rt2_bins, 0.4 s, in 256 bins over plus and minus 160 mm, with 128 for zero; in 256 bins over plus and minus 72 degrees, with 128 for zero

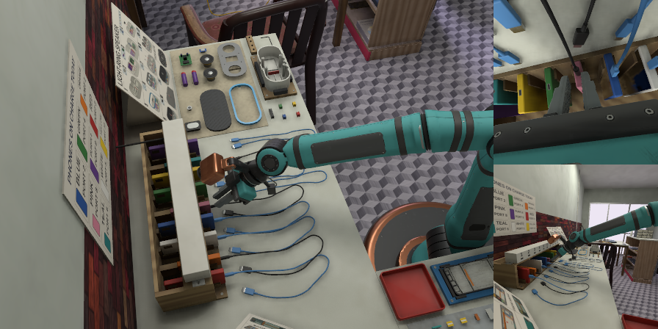R 731 -331 907, 71 -14 -69, 19 98 0, 18. Camera 889 310 1964, -21 -55 -81, -92 39 -3

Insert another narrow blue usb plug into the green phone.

0 79 108 131 126 123 125 213
